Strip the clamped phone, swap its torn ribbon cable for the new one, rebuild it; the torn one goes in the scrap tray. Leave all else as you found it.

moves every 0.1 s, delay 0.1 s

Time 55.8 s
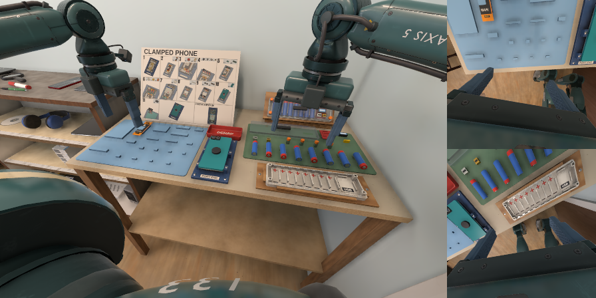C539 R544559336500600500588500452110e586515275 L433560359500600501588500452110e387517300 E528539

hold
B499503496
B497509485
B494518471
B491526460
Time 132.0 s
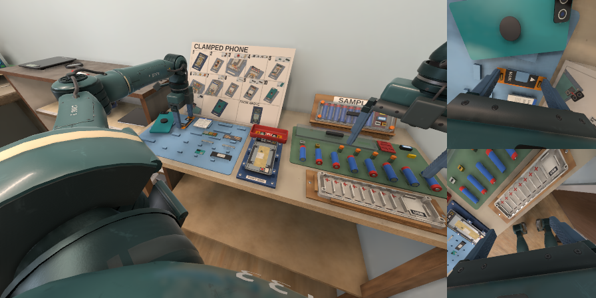C540 R577558315500600500566500425110e595514242 L462595411501600500535500594085e424540345 E548540

L500500500500500500497
hold
L500500500500500500497
L500500500500500500497
hold
L500500500500500500497
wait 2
L500494500
L501487499
L509479493
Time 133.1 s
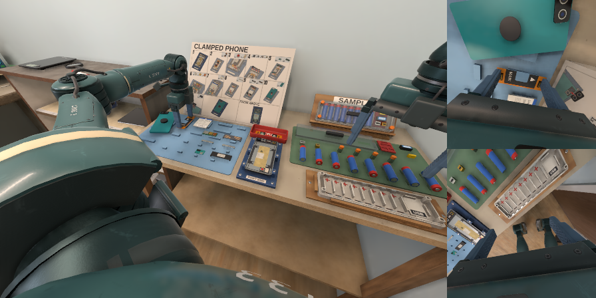C540 R577558315500600500566500425110e595514242 L462594411501600500535500594082e424540345 E548540

L519475485
L531480475
L539489468
L544496464
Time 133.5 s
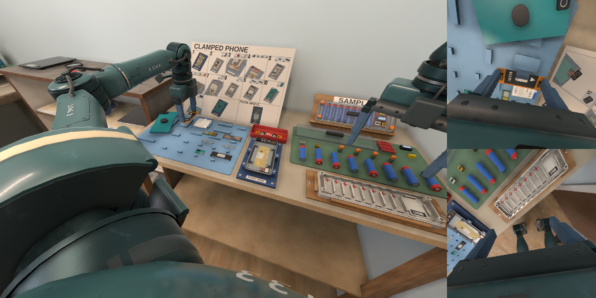C540 R577558315500600500566500425110e595514242 L469585405501600500535499594082e424540345 E548540

L545499463500500500500
L546500462
L545501463
L545500463
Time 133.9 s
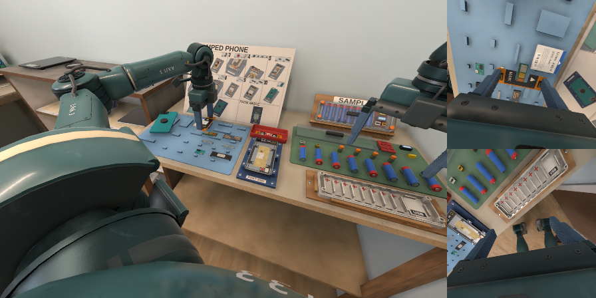C540 R577558315500600500566500425110e595514242 L487584390500600501535499594082e426539346 E548540

L544500463e521494510
L545500463e523492511
L545500464
L545500463
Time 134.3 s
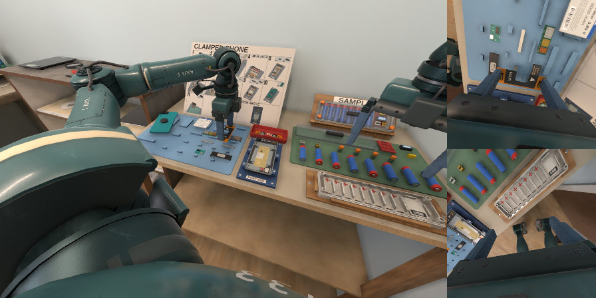C540 R577558315500600500566500425110e595514242 L505584374500600501535499594082e434537350 E548540

L543500463
L540502466
L535505471
L524508481
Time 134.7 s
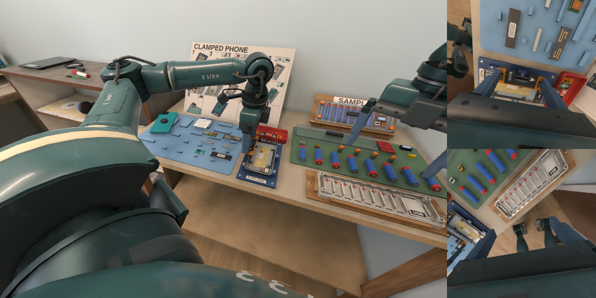C540 R577558315500600500566500425110e595514242 L523585359500600501535499594082e448536355 E548540

L513508490
L505506496
hold
hold
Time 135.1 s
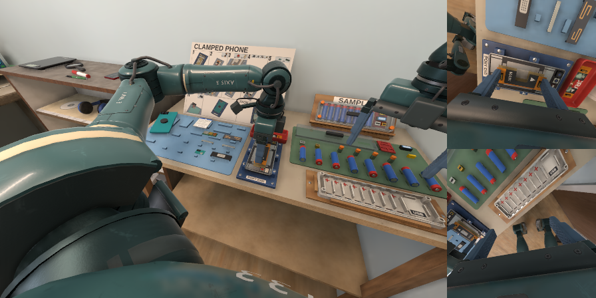C540 R577558315500600500566500425110e595514242 L529587353500600501535499594082e454536356 E548540

hold
L500504501
L500508500
L500509500
L500506500
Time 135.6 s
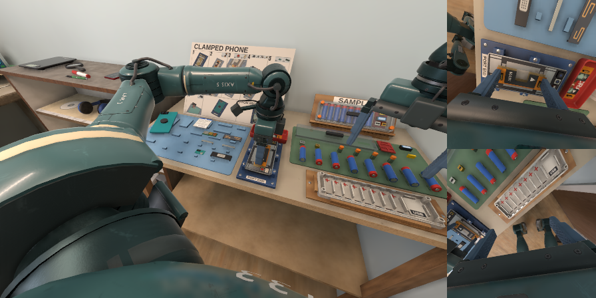C540 R577558315500600500566500425110e595514242 L530589353501600500535499594082e454537356 E548540

L499504500
L498503500e499496499
L498502500500500501500e500498500
L497502499e499500500
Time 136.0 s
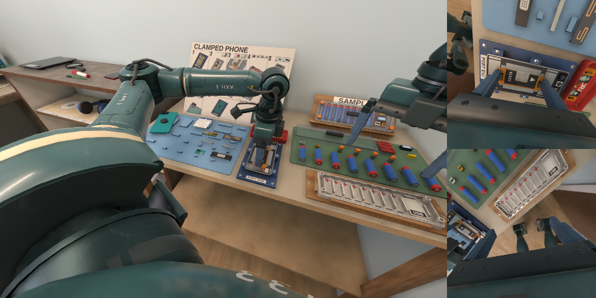C540 R577557315500600500566500425110e595514242 L529590353501600500535500594082e454536356 E548540

L499503500
hold
L500503500
hold
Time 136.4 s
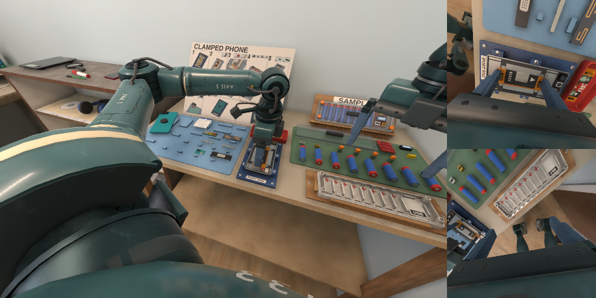C540 R577558315500600500566500425110e595514242 L529591353500600500535500594082e454537356 E548540

L500503500500500500500
hold
L500503500500500500506
L500502500
L500500500
L499500498
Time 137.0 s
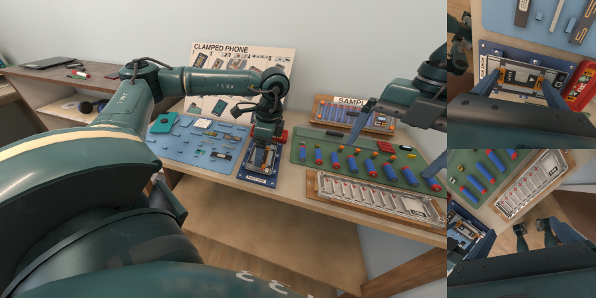C540 R577558315500600500566500425110e595514242 L529591354500600500535500594087e454537356 E548540

hold
hold
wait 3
L500497500
L500494500
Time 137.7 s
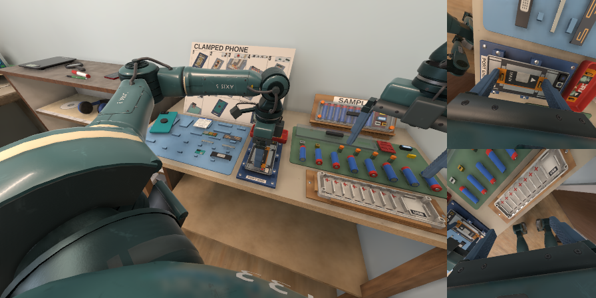C540 R577558315500600500566500425110e595514242 L529591353500600500535500594088e454537356 E548540

hold
hold
hold
L500500500500500500480
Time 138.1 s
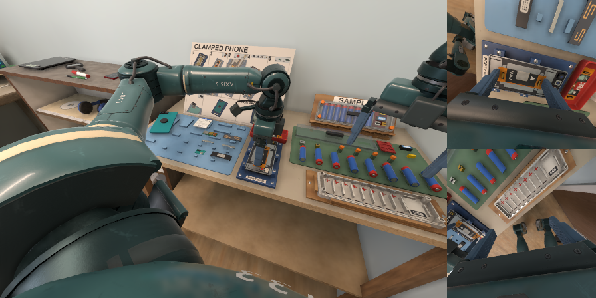C540 R577558315500600500566500425110e595514242 L529589353500600500535500594088e454536356 E548540

hold
hold
hold
hold
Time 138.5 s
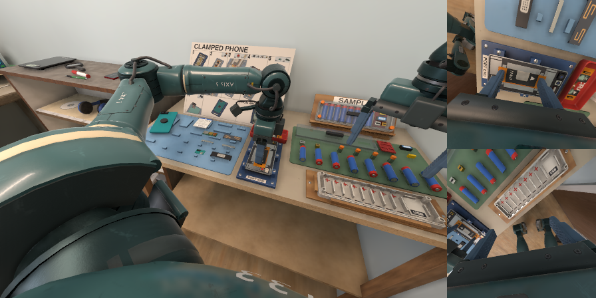C540 R577558315500600500566500425110e595514242 L529589353500600500535500594068e454536356 E548540

hold
L502502500
L503504500
L503506500
L501507500
hold
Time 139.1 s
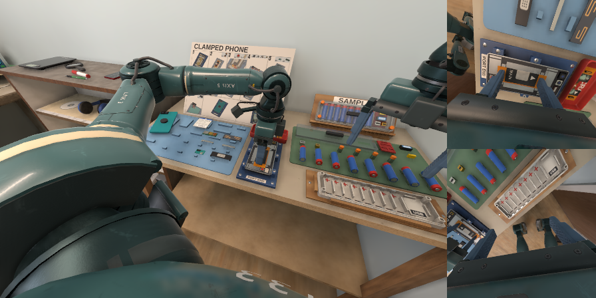C540 R577558315500600500566500425110e595514242 L530590353500600500535500594068e455537356 E548540

hold
L501505500
L501503500
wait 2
L501500500
L501497500
L501494500
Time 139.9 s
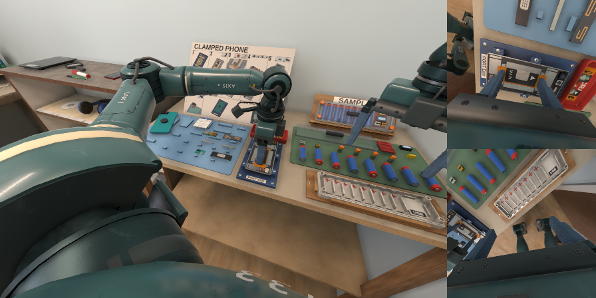C540 R577558315500600500566500425110e595514242 L530590353500600500535500594068e455537356 E548540

L500493500
L500495500
hold
hold
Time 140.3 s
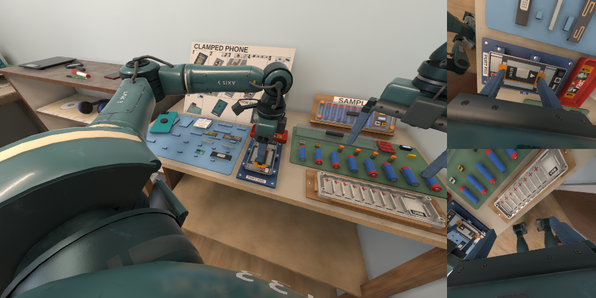C540 R577558315500600500566500425110e595514242 L530588353500600500535500594068e455536356 E548540

hold
L496497501500500500460
L491493502500500500460
L478491506500500500460
L465493509500500500460
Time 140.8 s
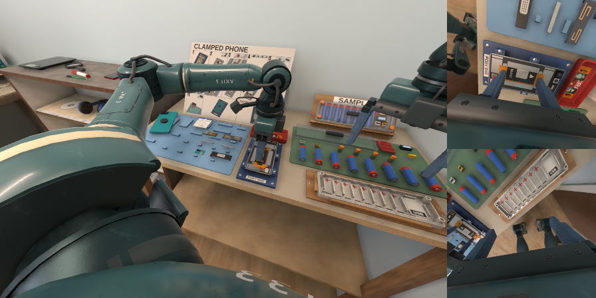C540 R577558315500600500566500425110e595514242 L528586353500600500535500594057e453536356 E548540

L454496512500500500464
L448498513
L446499514
L445500514
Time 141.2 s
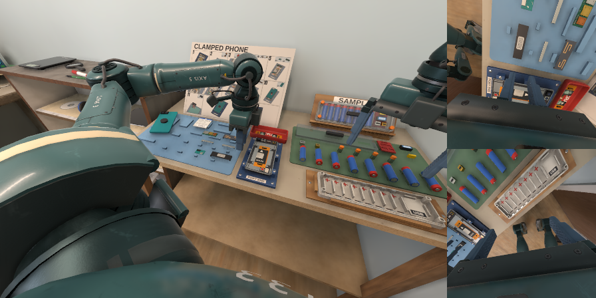C540 R577558315500600500566500425110e595514242 L511584358501600500535500594021e437537352 E548540

L446501514
L447502513500499500500
L455509512
L465516509
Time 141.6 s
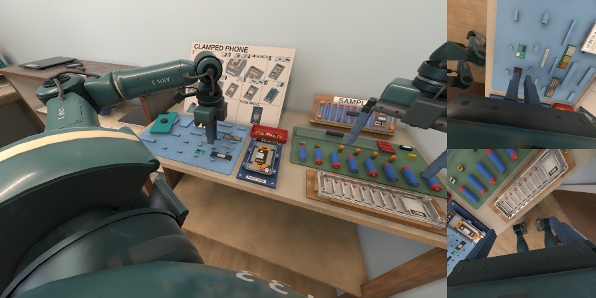C540 R577558315500600500566500425110e595514242 L489584364501600500535499594012e418541341 E548540

L480518505
L491515502
L498509501
hold
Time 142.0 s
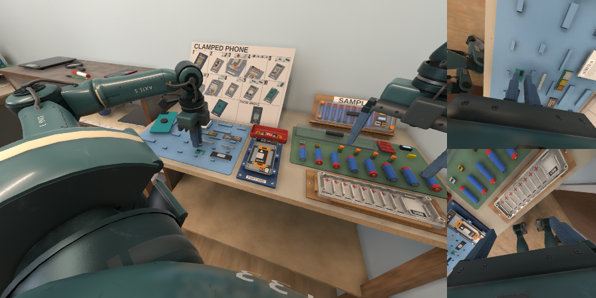C540 R577558315500600500566500425110e595514242 L479591367501600500534500594012e411542335 E548540

hold
hold
L500503500
L500506500
L500509500
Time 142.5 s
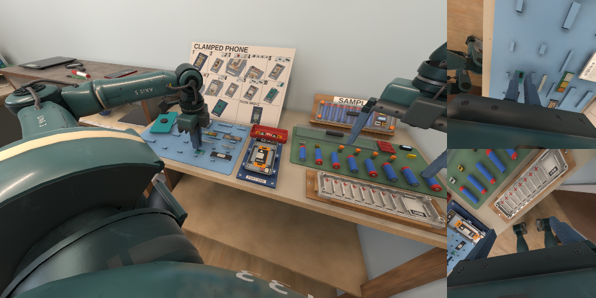C540 R577558315500600500566500425110e595514242 L479592367501600500534499594012e411542335 E548540

L500510500
L500509500
L500506500
L501503500
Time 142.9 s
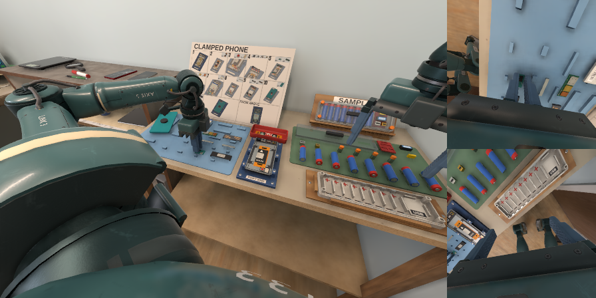C540 R577558315500600500566500425110e595514242 L479596367501600500534500594012e411542335 E548540

hold
hold
hold
L500501500500500500488
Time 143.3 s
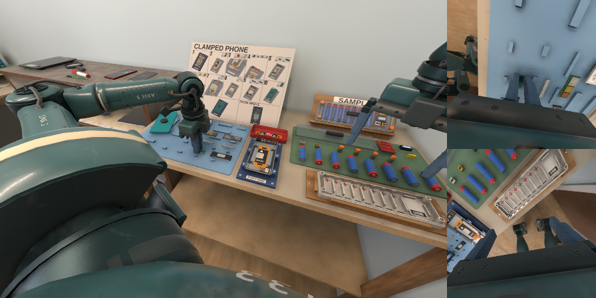C540 R577558315500600500566500425110e595514242 L479596367501600500534500594012e411542335 E548540

hold
hold
hold
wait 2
L500495500
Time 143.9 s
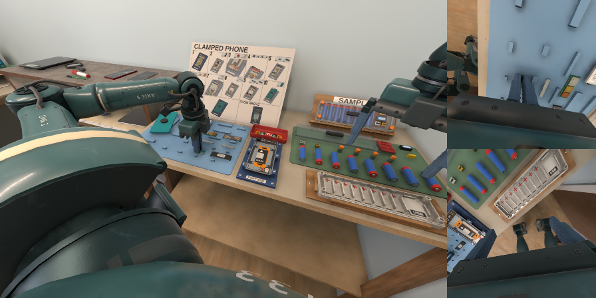C540 R577558315500600500566500425110e595514242 L479596367501600500534500594005e411542335 E548540

L501488499
L506478497
L514472492
L528475485
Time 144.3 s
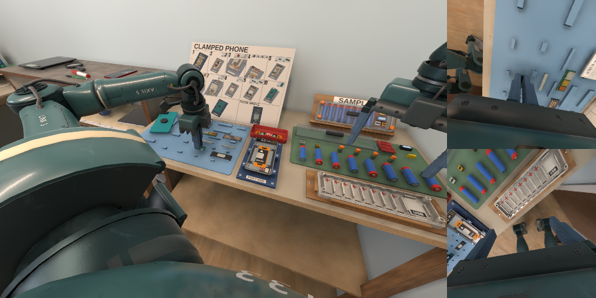C540 R577558315500600500566500425110e595514242 L481590366501600500534499594005e411542335 E548540

L540483478
L546492474
Re500500500 L548498472499501500500e537491525
L549500473
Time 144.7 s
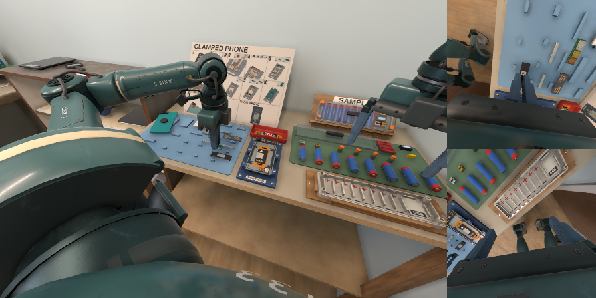C540 R577558315500600500566500425110e595514242 L497584357500600500534500594005e421540343 E548540

L548500474500501500500
L544503475
L537505479500500500500
L525507486
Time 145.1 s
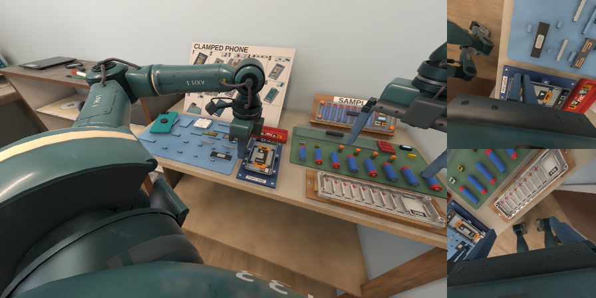C540 R577558315500600500566500425110e595514242 L515585346499600500536500593005e439536352 E548540

L513508493
L504506497
hold
L500500500
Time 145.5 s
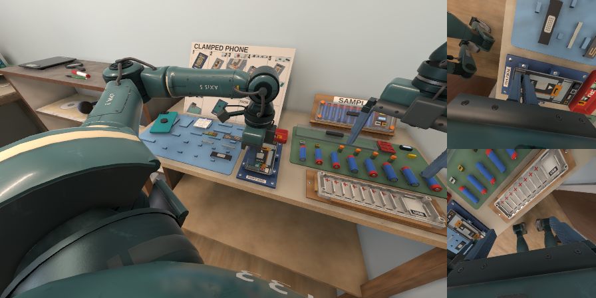C540 R577558315500600500566500425110e595514242 L520587343500600500535500594005e447536355 E548540

hold
L500501501
L500504500
L500507500
L500508500
L500508500
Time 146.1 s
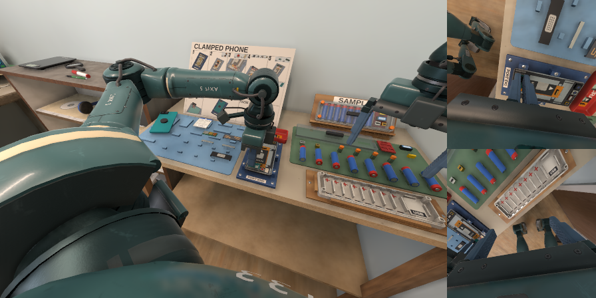C540 R577558315500600500566500425110e595514242 L521589343500600500535500594005e447537355 E548540

L500509500
L500510500
L500514500
L499517500
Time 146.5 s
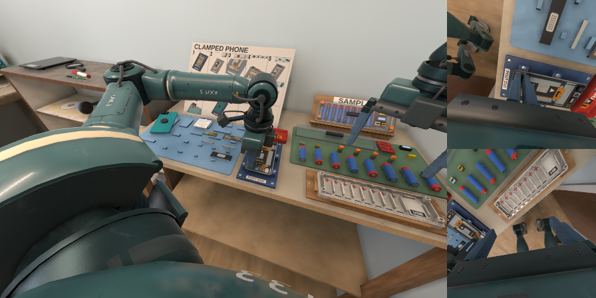C540 R577558315500600500566500425110e595514243 L521591343500600500535499594006e447538355 E548540

hold
hold
L499512500
L499508500e499499500
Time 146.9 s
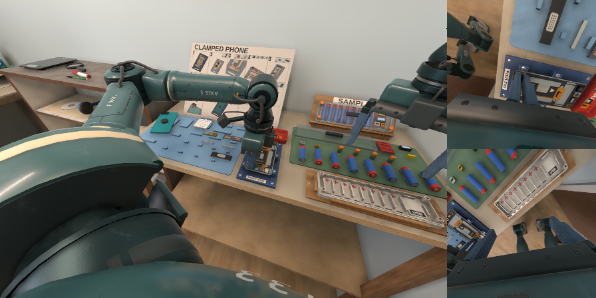C540 R577558315500600500566500425110e595514243 L521591343500600501536499593006e447538355 E548540

L499503500e500497499
L500499500
L500498500
hold
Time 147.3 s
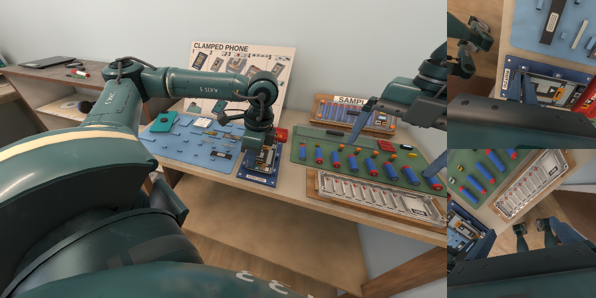C540 R577557315500600500566500425110e595514243 L521589343500600500535500594005e447535355 E548540

L500498500
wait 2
L500499500
L500500500
L500501500
hold
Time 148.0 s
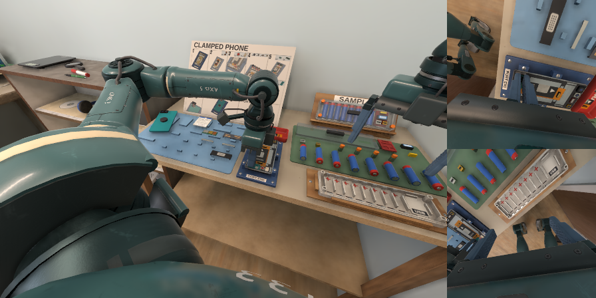C540 R577556315500600500566500425110e594514242 L521589343500600500535500594005e447536355 E548540

hold
hold
L500500500500500500510
L500500500500500500504
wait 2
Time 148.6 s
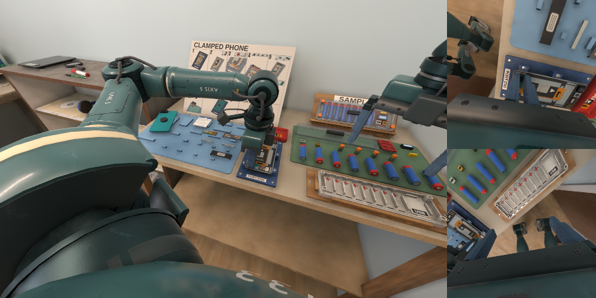C540 R577556315500600500566500425110e595514242 L521589343500600500535500594009e447536355 E548540

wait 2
L500495501500500500540
L499490502500501500540
L496487505500505500540
L492489510500510500536
L489492515500514500500
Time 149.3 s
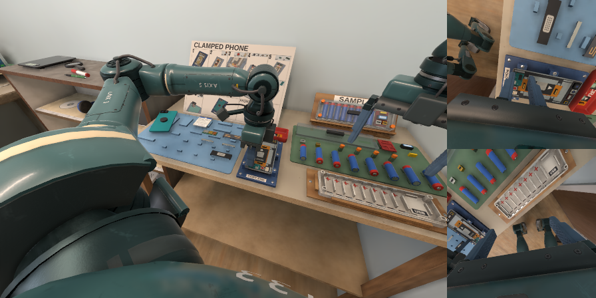C540 R577556315500600500566500425110e594514242 L520586344500600500538500592031e446535354 E548540

L488494519500517500500
L487496521500519500500
L486498521500519500500
L485499520500519500500
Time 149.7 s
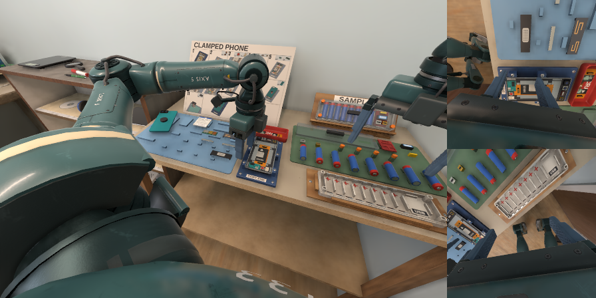C540 R577556315500600500566500425110e595514242 L515583351500600500558500581058e441535353 E548540

L485500521501519500500
L486500521501520500500
L486500521500520500500
L486500521500519500500
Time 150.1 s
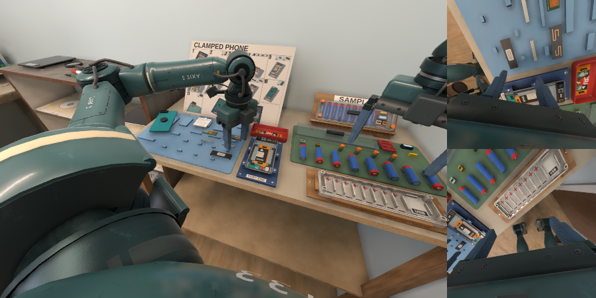C540 R577556315500600500566500425110e595514242 L509583360501600501578499562058e435537351 E548540

L486500521500519500500
L486500520500519501500
L486500520500520501500
L486500521501520500500
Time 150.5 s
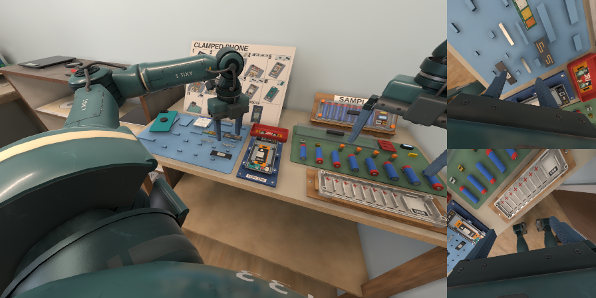C540 R577556315500600500566500425110e595514242 L504583368500600500592500539058e432538349 E548540

L486500521501519500500
L486500521500519500500
L486500521500519500500
L486501521500519500500
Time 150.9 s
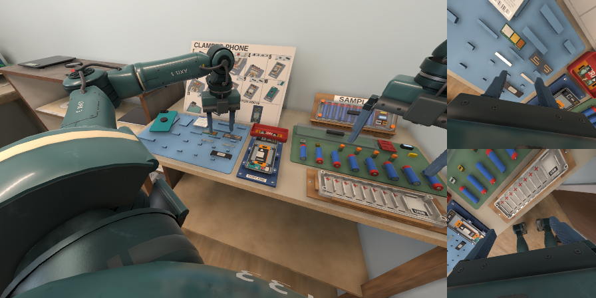C540 R577556315500600500566500425110e595514242 L498583377501600500599499512058e429539348 E548540

L486501520500519500500
L486503520500520500500
L486505520501519500500
L488512518501517500500
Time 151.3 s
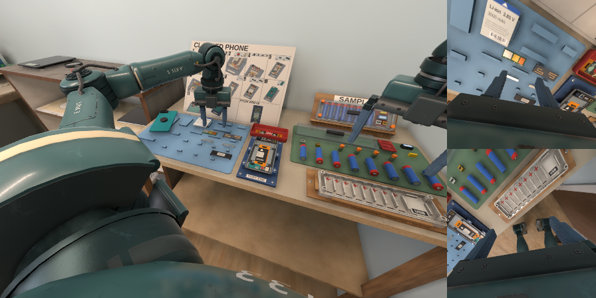C540 R577556315500600500566500425110e595514242 L492583386501600500599499484058e428539348 E548540

L490517514500513500500
L494518509500508500500
L497514504
L499508501500501500500
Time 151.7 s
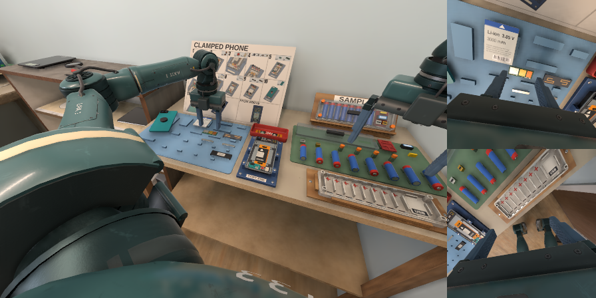C540 R577556315500600500566500425110e595514242 L488588391501600500594499466058e427540347 E548540

L500503500
hold
hold
L500504500
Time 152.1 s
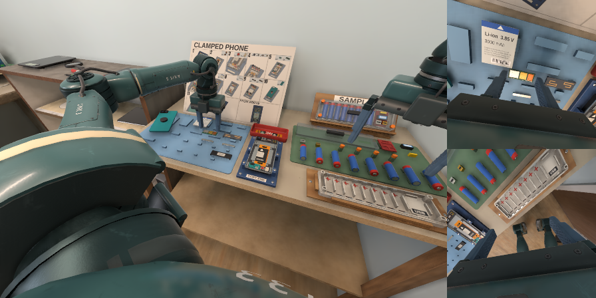C540 R577556315500600500566500425110e595514242 L488591392501600500594499465058e427540347 E548540

L500508499
L500510499
L500508500
hold
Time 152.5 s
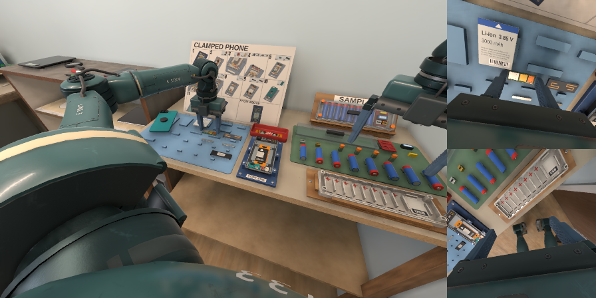C540 R577556315500600500566500425110e595514242 L488594392501600500594499465058e427541347 E548540

L500502500
hold
L500500500
L500499500501500500497
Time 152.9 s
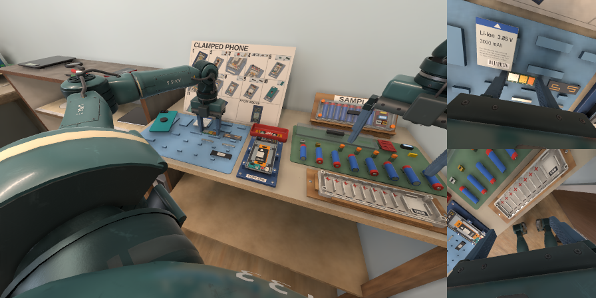C540 R577556315500600500566500425110e595514242 L488595392501600500594499465058e427541347 E548540

L500499500501500500496
L500500500500500500497
hold
L500500500500500500497
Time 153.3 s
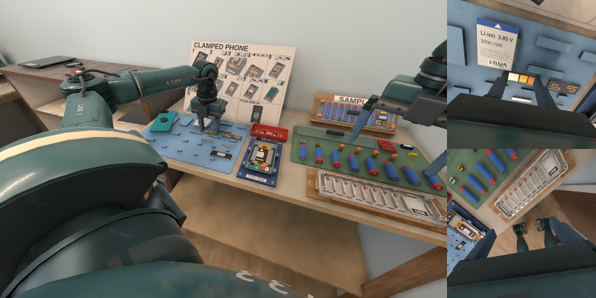C540 R577556315500600500566500425110e595514242 L488595392501600500594499465052e427541347 E548540

hold
hold
L500495500
L501489499
Re500500500 L506480497e504493502
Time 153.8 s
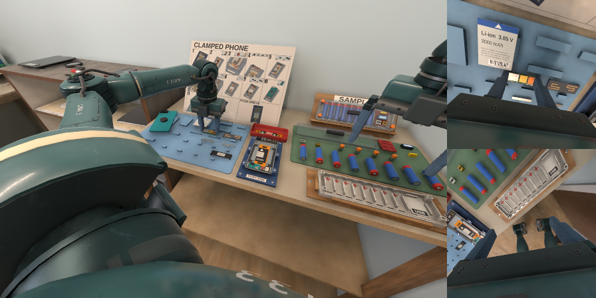C540 R577556315500600500566500425110e595514242 L488594392501600501594499465051e427541347 E548540

L512475494
L524476488
L536482482
L543490478
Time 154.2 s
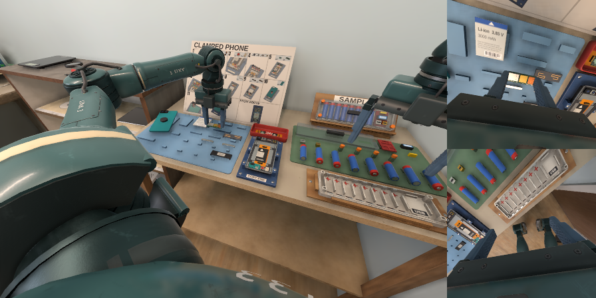C540 R577556315500600500566500425110e595514242 L495585388501600501594499465051e430538348 E548540

L545496476
L546500475
L547501475
L546500476
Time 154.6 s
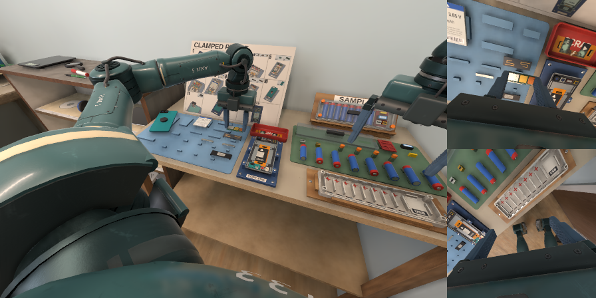C540 R577556315500600500566500425110e595514242 L513583378501600501594500465051e441536353 E548540

L545500477e537494508
L540502479e535494506
L533504483500500500500e530497504
L521507488e519499502
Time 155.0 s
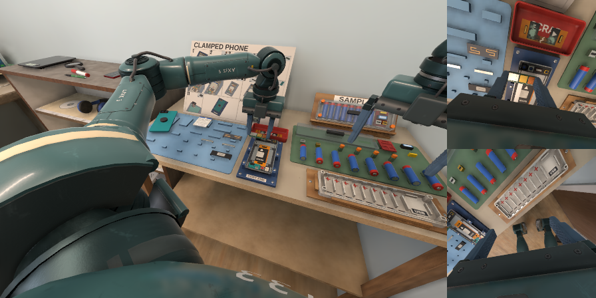C540 R577556315500600500566500425110e594514242 L531584369501600501594500465051e455534356 E548540

L511508494
L504505498
hold
hold
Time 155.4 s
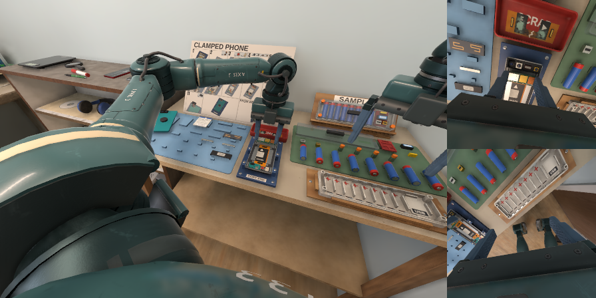C540 R577556315500600500566500425110e595514242 L535586366500600500594500465051e461534357 E548540

hold
L500504500
L500508500
L500509501
L500506501
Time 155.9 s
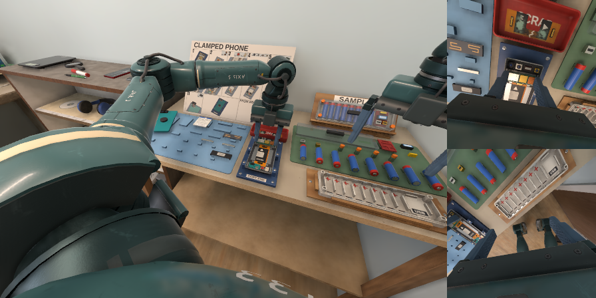C540 R577556315500600500566500425110e595514242 L535588366500600500594500465051e461535357 E548540

L500503500
hold
hold
L500501500500500500506
hold
